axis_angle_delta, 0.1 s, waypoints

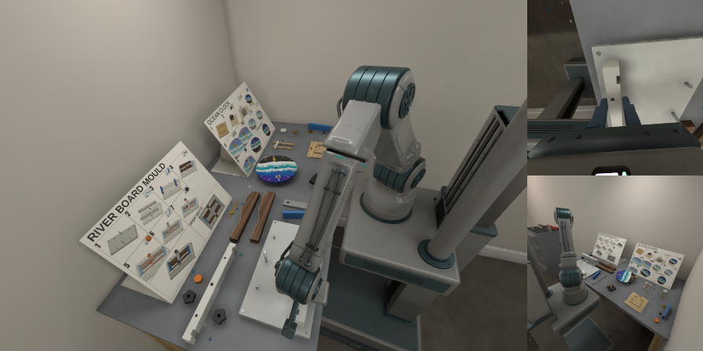R 236 384 53, -1 -28 -96, 100 8 -3, 27. Base. Camera 181 643 704, 35 -66 -66, -92 -39 -9

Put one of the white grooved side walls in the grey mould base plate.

position: 0.0 0.0 0.2; rotation: 0.26 0.97 -0.04 0.6; gripper: 3.6
base: 0.1 0.0 0.0
